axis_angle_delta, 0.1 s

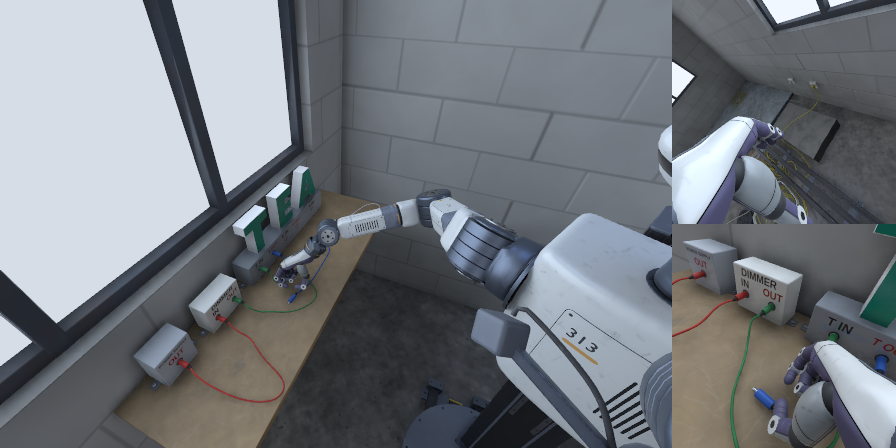R 258 -643 824, 33 33 -89, 68 -73 -2, 10, tips 18 29 106, 18 65 108, 7 43 74, -10 40 66, -22 40 59. L 451 -13 1244, 0 0 -100, -100 0 0, 96, tips 15 12 123, 21 -106 124, 4 -106 125, -13 -107 122, -28 -104 102. Base. Camera 517 -78 1593, -47 -61 -64, -79 61 0

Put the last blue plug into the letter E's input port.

right position: 0.1 0.3 -0.2; rotation: 0.00 0.00 -1.00 1.0; gripper: 1.1; thumb: -0.1 -0.1 0.0; index: -0.1 0.0 0.0; middle: 0.0 0.0 0.0; ring: 0.0 0.0 0.0; little: 0.1 0.0 0.0
left position: 0.0 0.0 0.0
base: 0.0 0.0 0.0
